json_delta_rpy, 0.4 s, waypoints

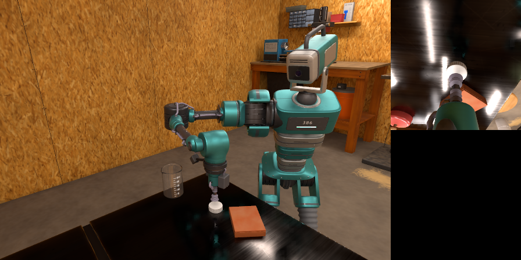R 385 -323 33, 5 -2 -100, -88 46 -6, 40. Camera 1042 -274 489, -93 -14 -33, -14 99 -4

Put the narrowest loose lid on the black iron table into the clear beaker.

{"arm": {"position": {"x": 0.9, "y": -0.1, "z": -22.2}, "rotation": {"roll": 1.1, "pitch": 2.9, "yaw": 0.0}}}
